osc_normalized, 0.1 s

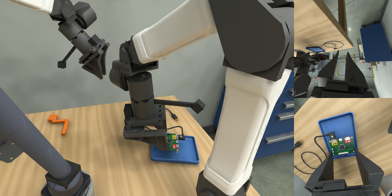R 221 -143 45, 8 -16 -98, -96 -27 -3, 64. L 381 143 108, 19 -66 -73, 98 9 18, 24. Camera -188 -212 421, 81 25 -52, 33 -94 6

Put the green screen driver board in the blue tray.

[0.007, -0.013, -0.037, -0.025, -0.004, 0.013, -0.44, 0.000, 0.000, 0.000, 0.000, 0.000, 0.000, 0.37]
